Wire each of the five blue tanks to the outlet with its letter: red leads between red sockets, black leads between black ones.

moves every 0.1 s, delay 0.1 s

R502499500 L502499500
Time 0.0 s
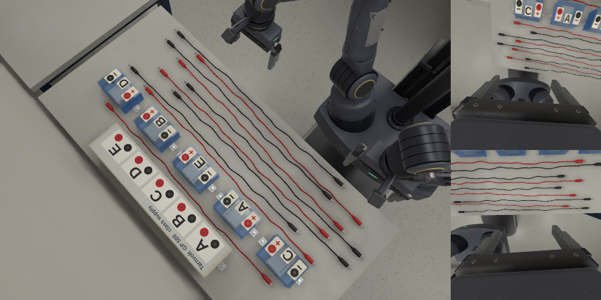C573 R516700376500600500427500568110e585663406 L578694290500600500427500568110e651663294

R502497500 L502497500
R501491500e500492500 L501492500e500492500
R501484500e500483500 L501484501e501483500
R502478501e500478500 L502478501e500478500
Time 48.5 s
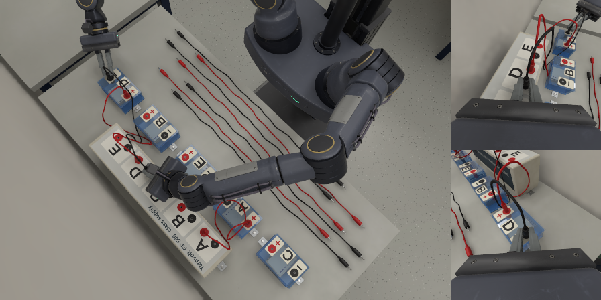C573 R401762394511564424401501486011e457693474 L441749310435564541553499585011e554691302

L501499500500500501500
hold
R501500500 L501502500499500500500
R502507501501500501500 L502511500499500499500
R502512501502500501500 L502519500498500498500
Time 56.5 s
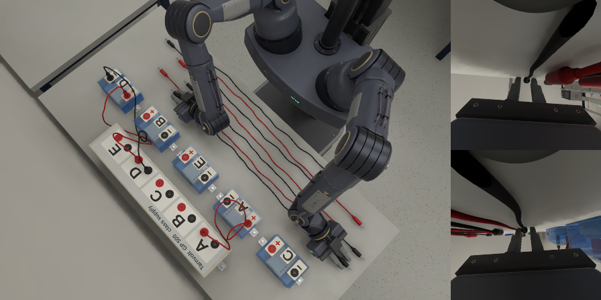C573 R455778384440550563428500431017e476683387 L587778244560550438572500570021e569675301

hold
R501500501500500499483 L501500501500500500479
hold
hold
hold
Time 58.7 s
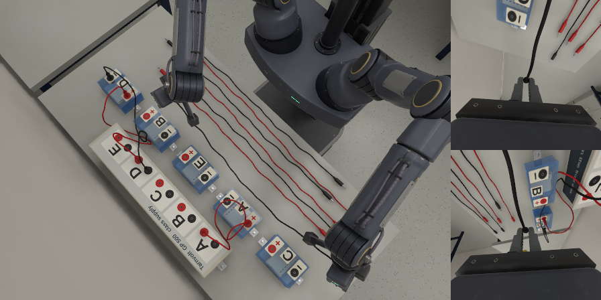C573 R455729361468588534418492443011e480654415 L572729237524593473557508581011e599649315

R488482448480505489500 L470482488511496517500
R486488442479505488500 L468488486511496516500
R486491440479505488500e486528476 L468491487510496515500
R488494440478505488500 L471495492510496516500
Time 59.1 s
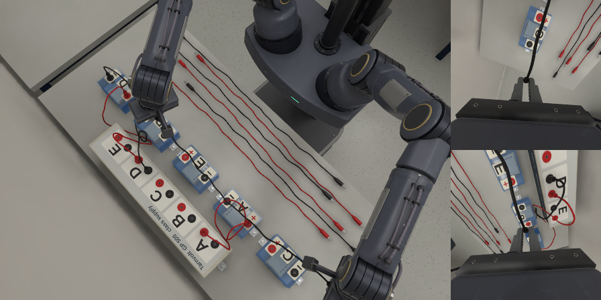C573 R449721337487599507412492453011e477659410 L558721231500600491550507586011e597656307

R493498442478505488500 L475500498510496516500
R504505443478506488500 L481510505511495517500
R514513445479506488500 L487522511512495519500
R521519451480505489500 L494532516512496518500
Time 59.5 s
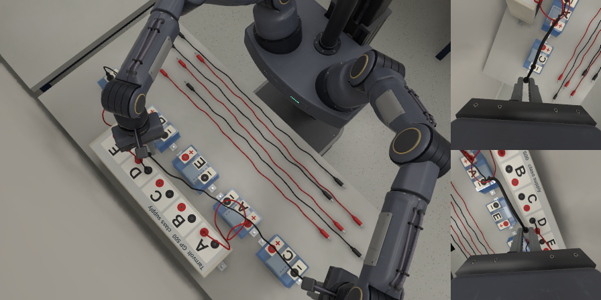C573 R448722311505597476407495462011e473671400 L548724231475597507543504590011e595666299

R523522458482504490500 L498537520510496516500e530510494
R518524471487503492500 L500539517507497512500e525511494
R513525482491502495500 L501538511505498508500
R506524493 L500536506
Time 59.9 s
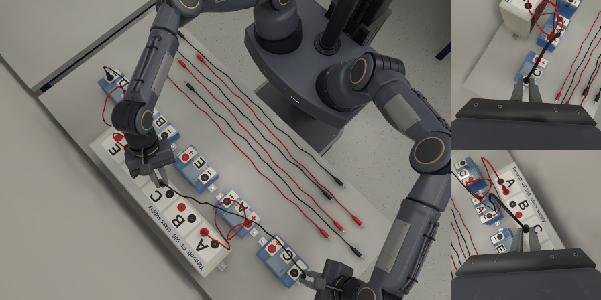C573 R456731294515587454405500468011e470679397 L547741237455587518537500593011e606670296

R502523500 L500532503
R501520502 L500525502
R501517502 L500519501
R501512502 L501512501
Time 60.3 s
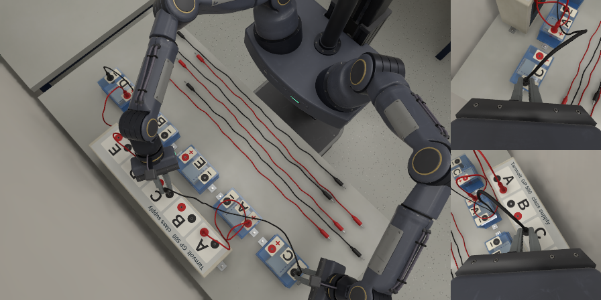C573 R457741293516586452405500468011e468683397 L547754238453586519537500593011e608676293

R500507502 L501507501
R500503502 L501502501
L500500501
hold
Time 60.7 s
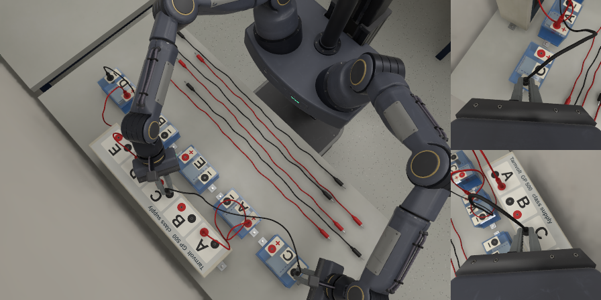C573 R457744293516586452405500468011e467684397 L547758238453586519537500593011e608678292

hold
hold
R500500501 L500500502
R500503501 L501503502
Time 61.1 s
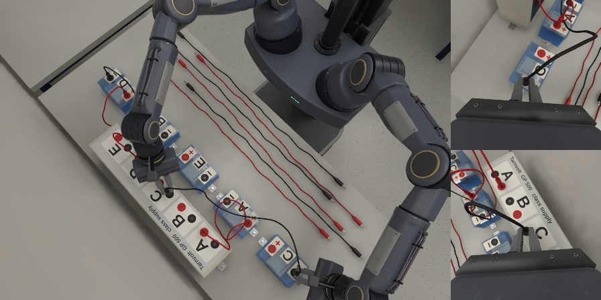C573 R457744293516586452405500468011e467684397 L547758238453586519537500593011e608678292

R500505502 L501504501
R500505502 L500504501
R500505502 L500504502
R500505502 L500505502
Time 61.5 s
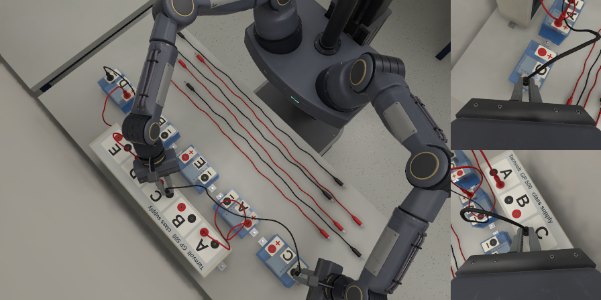C573 R457746293516586452405500468011e467685397 L547760238453586519537500593011e608679292

R500505502 L500505501
R500505501 L500505501
R500506501 L500505501
R500506501 L500506501
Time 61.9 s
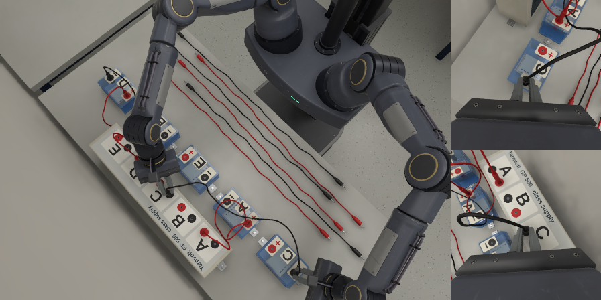C573 R457749293516586452405500468011e466686397 L547762238453586519537500593011e608680291

R500506501 L500506501
R500508501 L500508501
R500510501e497509499 L499509501500500500500
R500511501 L499510501
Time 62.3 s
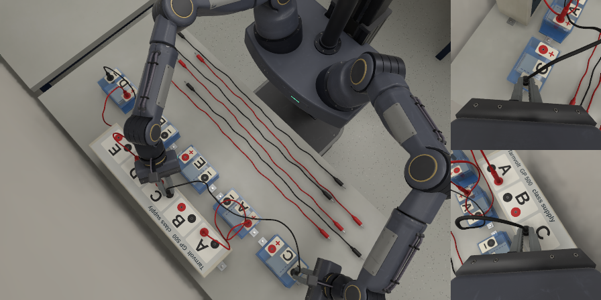C573 R457750293516586451405500468011e466687397 L547764238453586519537500593011e608681291

R500510501 L499510501
R500500501501500500500 L500499501
hold
hold
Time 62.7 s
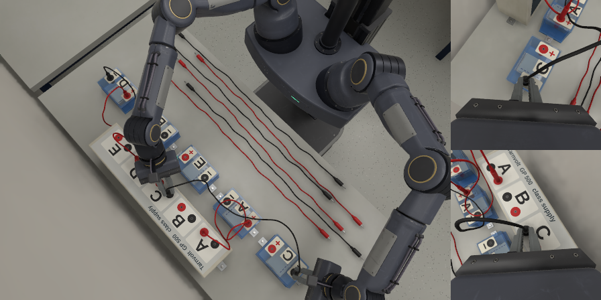C573 R457750293516586452405500468011e465688397 L547764238453586519537499593011e608681291

hold
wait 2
R500510502501501500500 L500507501499500499500
R501518502502501501500 L500514501498500498500
R501520502503500501500 L500515501499500497500
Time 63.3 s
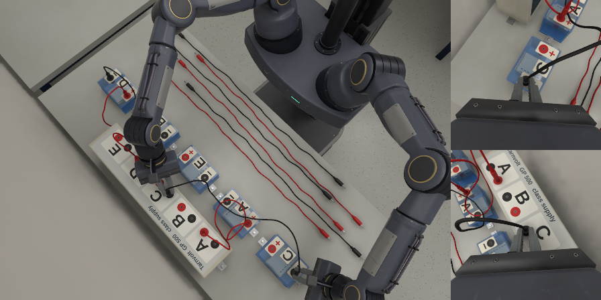C573 R457750293516586451405500469011e465688397 L547764238453586519537500593011e608681291

hold
hold
R501510502503499500500 L500509501500500499500
R500502501502499500510 L500503501501500500510
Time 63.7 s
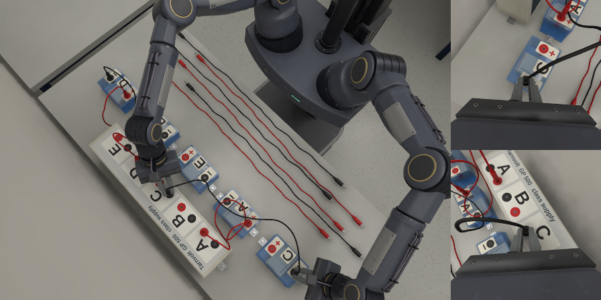C573 R457751293515585450405499470011e465688397 L547764238453586518537501593011e607681290

R500500501 L500502501
R500499501501500500500
hold
R502497502 L500498502
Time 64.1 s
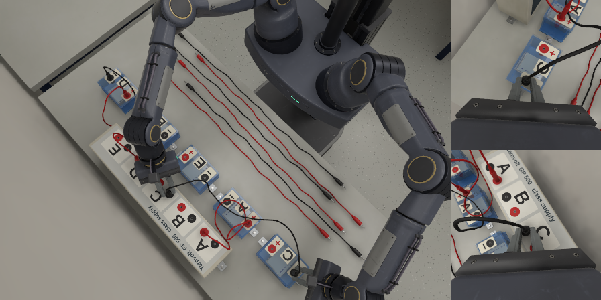C573 R457751293516586451405500469021e465688397 L547765238453586519537499593021e608682290

R502491503 L503494501
R501484502 L506491499
R501473502 L511485497
R502465504 L515479496
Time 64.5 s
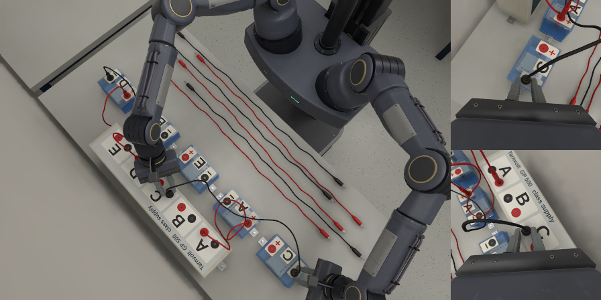C573 R457747293516586452405500469021e466686398 L548763238453586519537500593021e608681291

R508464511501500500500 L518472495499500499500
R513466519502499501500 L519467496498500498500
R514476529505498503500 L517465502496502494500
R511484537509498505500 L513464508492503489500
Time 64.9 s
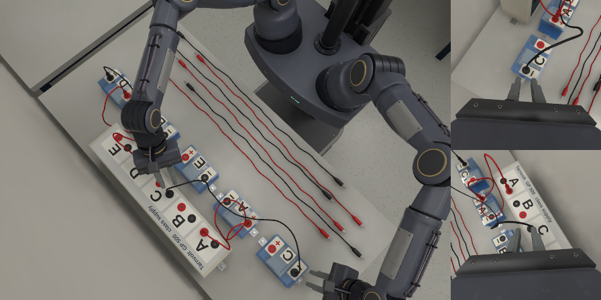C573 R460732297515587453405500468021e468676402 L556752235454587518537501593021e611675294

R504488543513497507500 L508463514488504483500
R499492547516496509500 L505465519486505479500
R496494548518495511500e509483510 L504468522486506478500
R495497548519495511500 L504472522486506478500
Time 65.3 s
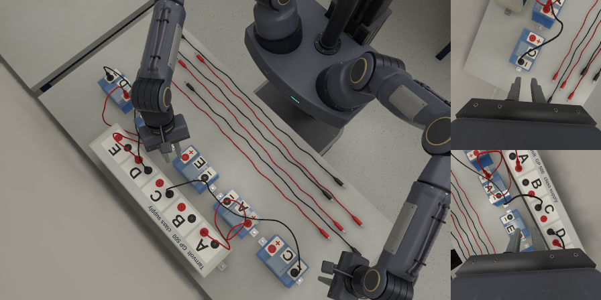C573 R463727315507595470407496464021e472665410 L560736240477597505543506590021e608659305

R494502550520495511500 L504483522486506479500
R494507554521495512500 L504494524486505480500
R494511557522494513500 L503505527487505481500
R493514558523494514500 L502512528488505482500
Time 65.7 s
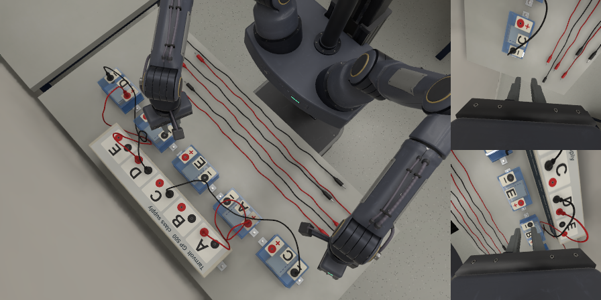C573 R460728337491600499411492455021e476658414 L562729250508598484553509584021e604647318

R493516559524494514500 L502515527488504482500
R493516557523494514500 L503515527488504482500
R493517556523494514500e502499498 L503518527488505481500
R494520555524494514500 L502520526487505480500
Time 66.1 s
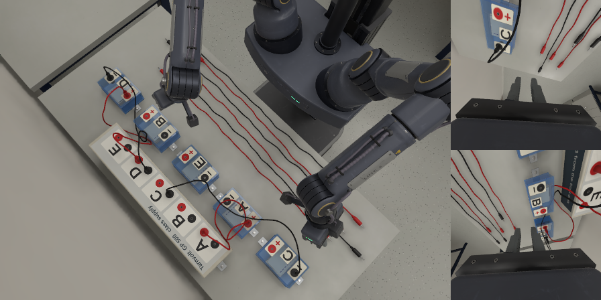C573 R457734362470590531417491444021e480653417 L563735262532588465562508578021e598644322

R494524552524494514500 L501523523486505480500
R494526548523495513500 L502525522486505480500
R495528540519495511500 L502527519488504482500
R496531534516496510500 L502530515490504485500
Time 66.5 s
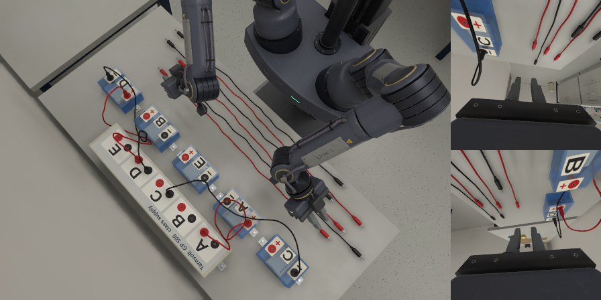C573 R454744385449566555424496435021e480655412 L564745272553565446570504572021e582648320

R497533522510498506500 L503533507494502491500e464529486
R497535513505499503500 L504536502497501496500
R498534508 L505535499
R498531505e488524489 L504531498
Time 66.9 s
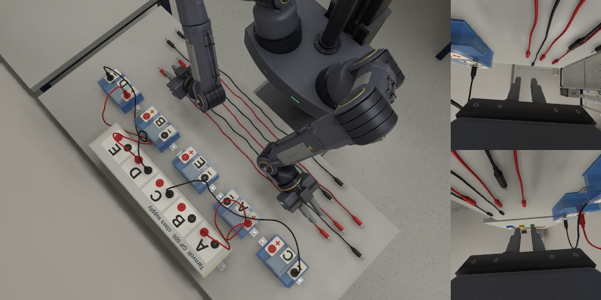C573 R452759395441550563427500431021e476666402 L565760275559550437573500569021e565660314

R498524503 L503524499
R499515502 L502514499
R500507502 L502507500
hold
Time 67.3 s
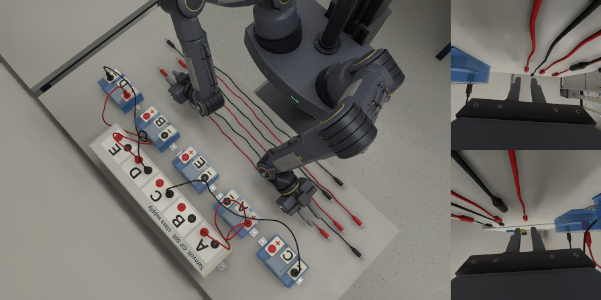C573 R451770397441550563427500432021e472674398 L566771275559550437573500569021e559668311

hold
hold
R498501504 L504501497
R494503508 L508502493
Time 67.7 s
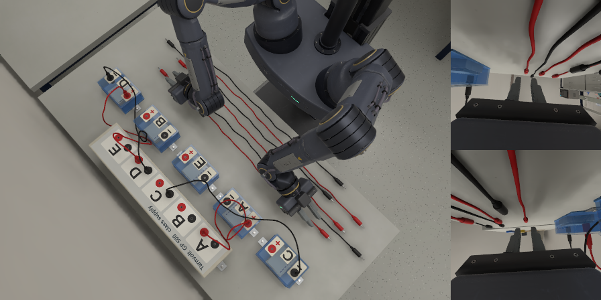C573 R451771397441550563427500432021e472674398 L566771274559550437573500569021e559669310

R489506512 L512504489
R487507515 L515505486500501500500
R488508515 L514507487
R491508512 L511507490
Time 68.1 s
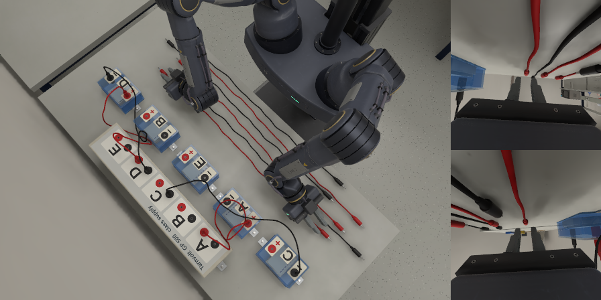C573 R446773403441550563427500432021e470675400 L571774269559550437573500568021e561670308

R494509508 L507508494
R497509504 L504509497
R498507502 L502507498
R499505502 L502505499
